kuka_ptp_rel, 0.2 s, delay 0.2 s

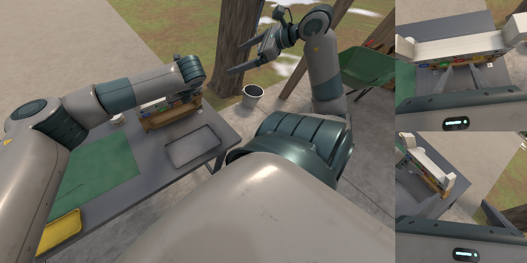R joints -24 56 71 129 -94 89 -19, 413 -581 302, 77 13 -63, 36 -90 26, 128. L joints 84 -23 -88 87 -128 98 94, 507 -315 168, 52 -11 -85, -21 -98 0, 52. Torso joints 753. Camera 106 -56 607, 42 -40 -82, -70 -72 0

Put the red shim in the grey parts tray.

; hold
